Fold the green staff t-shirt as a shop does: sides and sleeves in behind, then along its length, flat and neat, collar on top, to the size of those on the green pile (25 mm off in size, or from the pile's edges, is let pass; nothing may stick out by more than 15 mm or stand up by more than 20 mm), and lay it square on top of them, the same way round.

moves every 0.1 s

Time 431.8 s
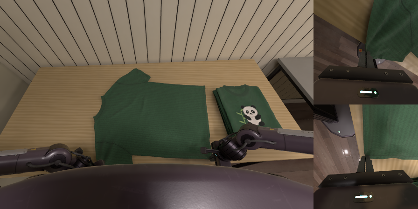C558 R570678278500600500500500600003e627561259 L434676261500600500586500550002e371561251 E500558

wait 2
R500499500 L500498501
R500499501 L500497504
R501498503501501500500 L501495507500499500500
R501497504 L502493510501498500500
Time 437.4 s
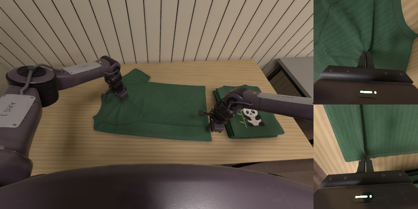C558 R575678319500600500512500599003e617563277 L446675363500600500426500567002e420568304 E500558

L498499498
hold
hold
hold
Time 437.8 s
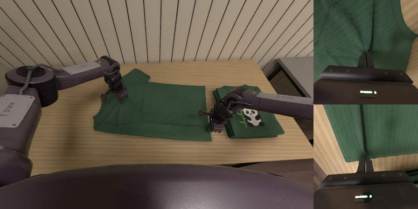C558 R575678319500600500512500599003e617563277 L446675363500600500426500567002e419568304 E500558

L500500500
R500500500 L500500501
R500500501 L500501502500499500500
R500500501 L500502503500498500500
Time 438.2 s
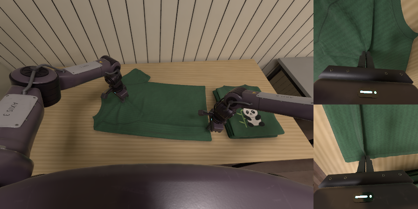C558 R575679319500600500512500599003e616563278 L446675364499600500425500566002e421568304 E500558

R500500502 L501502505500498500500
R500501503 L501502506501498500500
R500501503 L501502507501497500500
R500501502 L500502507500497499500
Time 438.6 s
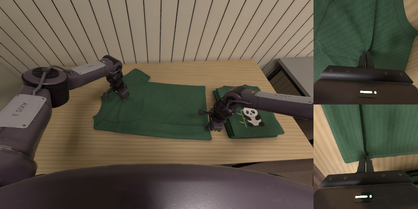C558 R575679321500600500512500599003e616563278 L447677368500600500423500563002e426570305 E500558

R500501502 L500502506500498499500
R500501503 L500503506500498500500
R500500502 L500502505500498500500
R500500502 L501501504501498500500
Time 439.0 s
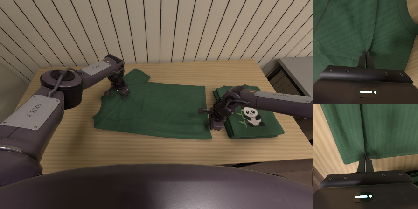C558 R575680322500600500512500599003e615564279 L447678371500600500421500561002e434573306 E500558

L500500502
L499499500
L499499498500499500500
R500499500
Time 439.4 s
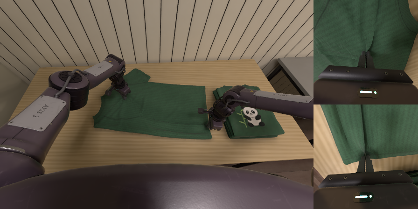C558 R575680322500600500512500599003e615564279 L447679372500600500420500560002e438574306 E500558

hold
hold
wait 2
L499498495
L499497495
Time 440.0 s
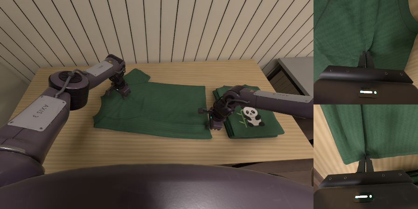C558 R575680323500600500512500599003e615564279 L447679372500600500420500560002e437574306 E500558

L499498495
hold
hold
hold
R500498499
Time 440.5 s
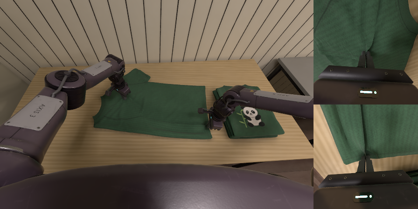C558 R575680323500600500512500599003e615564279 L447679372500600500420500560002e436573306 E500558

R500495499
R500492499 L499498497
R500491499
R501490499
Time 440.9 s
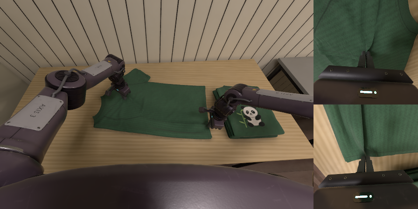C558 R576677323500600500512500599003e616563278 L447678372500600500420500560002e436573306 E500558

R502490499
R501491500
R500494500
R500498500
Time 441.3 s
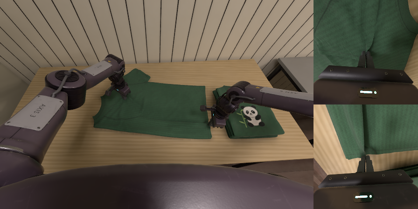C558 R576674323500600500512500599003e617561277 L447678372500600500420500560002e436573306 E500558

R500501501
R500503502
R499504502500499500500
R499505503
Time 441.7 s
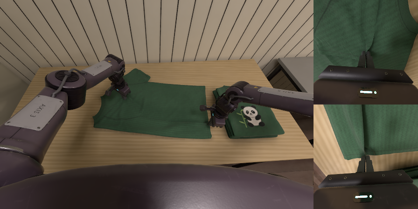C558 R576676324500600500512500599003e616562278 L447678372500600500420500560002e436573306 E500558

R500505504
R500505504
R500504504
R499503502
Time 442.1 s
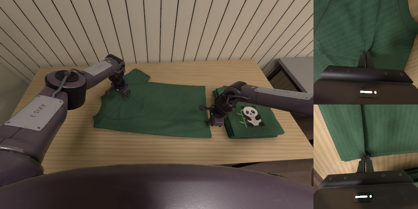C558 R577678326500600500512500599003e614563280 L447678372500600500420500560002e436573306 E500558

R499501501
R499500500
hold
hold
R500499499500500500508 L499499497500500500510
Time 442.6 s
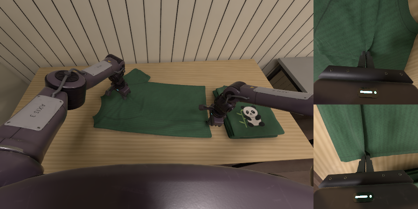C558 R577679327500600500512500599003e614564281 L447678372500600500420500560002e436573306 E500558

R500499500500500500514 L498499497500500500515
R500499501 L498499497
R499499502500500500521 L497498498500500500519
R499499502 L496498498
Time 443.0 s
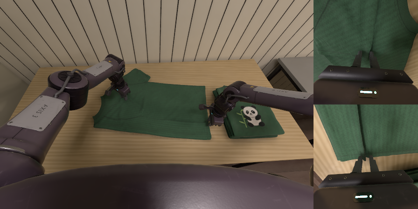C558 R577679328500600500512500599024e614564281 L447679372500600500420500560023e438574306 E500558

R500499503500501499506 L496498498500500500507
R500499503 L496498499
R500499504501500500506 L496498499500500500506e510503499
R500499504 L496498499e506501500
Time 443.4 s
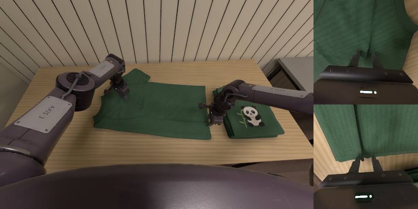C558 R577679329500600500512500599036e613564282 L445678373500600500420500560036e441575306 E500558

R500499503500500500503 L495498498e506502499
R500499503 L495497498
R500499504 L495498499501501500505
R500498504 L495497500
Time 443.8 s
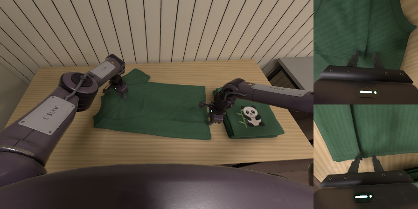C558 R577679331500600500512500599039e612564283 L443678375500600500420500561041e443575305 E500558

R500498505500500500505 L495496500
R500498505 L495496500e503501500
R500497505 L495496499500501500505e499499500
R500497506 L494495498
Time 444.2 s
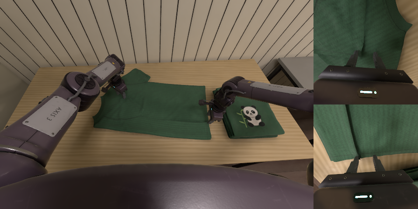C558 R578678334500600500512500599044e611564284 L442677376500600500421500561046e443575305 E500558

R500497506 L495495497
R499495506 L496494496
R500492507500500500503 L497491495501501500500
R501489508 L497487495501502500500
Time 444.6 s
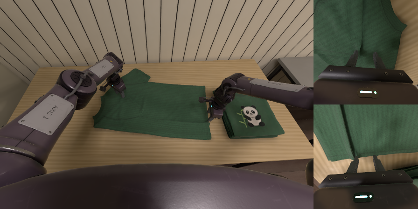C558 R578677337500600500512500599044e610563285 L440675377500600501422499562046e440573306 E500558

R501486508 L497484495502502499500
R500483509 L497482494502502500500
R500481510 L497479495502502500500
R500481510 L499480495503502500500
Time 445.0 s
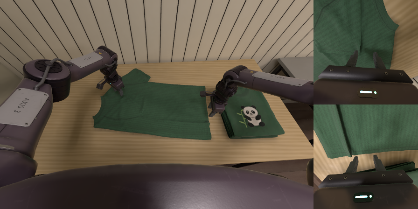C558 R579670342500600500512500599047e610561287 L440668376500600504423497564046e427564307 E500558

R501480509 L499479496503502500500
R501481508 L499480496503501500500
R501482508 L499481497502501500500
R501484507 L499483497502502499500
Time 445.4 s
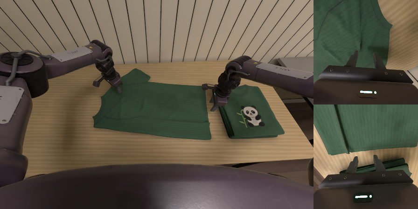C558 R579662346500600500512500599047e609557288 L439659375499600508425494566046e417558305 E500558

R500486506 L500486497
R500490503 L499490497501500500500
R500493502e496496504 L499493498501500500500
R500496500e496496504
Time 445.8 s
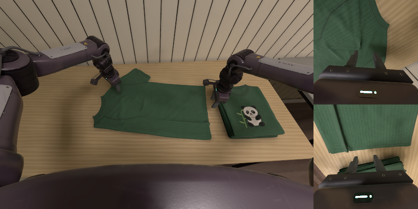C558 R580657349500600500512500599047e609555288 L439655375500599510426493567046e413555304 E500558

hold
hold
hold
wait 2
L500499499
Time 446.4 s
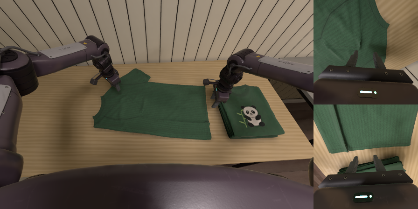C558 R580657349500600500512500599047e609555288 L439655375500599510426493567046e413555304 E500558

L501500500
hold
hold
hold
B502500500
